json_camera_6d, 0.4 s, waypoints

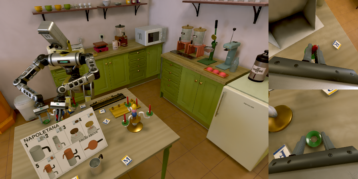R -743 264 1273, 40 91 -11, -84 32 -43, 49. L -534 209 1058, -6 99 -12, -99 -5 10, 11. Base. Camera 914, -3 -84 -55
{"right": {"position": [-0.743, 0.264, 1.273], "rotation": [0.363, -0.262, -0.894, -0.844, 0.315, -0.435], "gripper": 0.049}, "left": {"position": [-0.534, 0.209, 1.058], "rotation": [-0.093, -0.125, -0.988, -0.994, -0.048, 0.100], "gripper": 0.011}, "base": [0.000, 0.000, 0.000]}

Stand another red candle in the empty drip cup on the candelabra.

{"right": {"position": [-0.743, 0.265, 1.273], "rotation": [0.365, -0.259, -0.894, -0.843, 0.315, -0.435], "gripper": 0.039}, "left": {"position": [-0.532, 0.221, 1.065], "rotation": [-0.088, -0.117, -0.989, -0.995, -0.043, 0.093], "gripper": 0.000}, "base": [0.000, 0.000, 0.000]}
